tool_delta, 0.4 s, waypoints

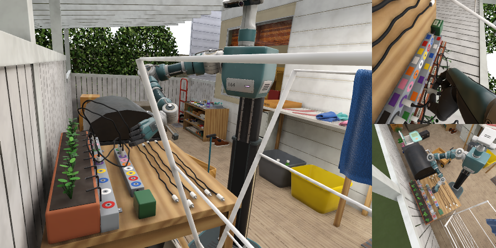R -213 314 869, -87 49 -3, 4 1 -100, 2, tips 18 33 107, 19 56 109, 7 45 63, -10 43 56, -22 42 51. Base. Camera 421, 2 25 97, 100 -6 0

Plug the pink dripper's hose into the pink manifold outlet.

R515501509499498502498t499506496i502491495m500500500r500500500l500500500 B500500500
